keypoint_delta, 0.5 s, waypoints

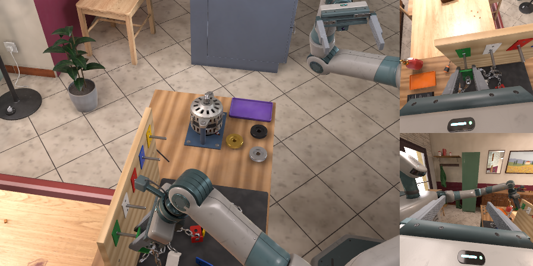R 408 664 936, -3 7 -100, -99 13 3, 128. L -149 911 506, -50 86 8, 17 0 99, 35. Base. Camera 1203, 0 73 68, 100 0 0

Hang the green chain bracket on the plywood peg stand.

R500500500500500501500500501 L487501502494497492498497511 B500500500
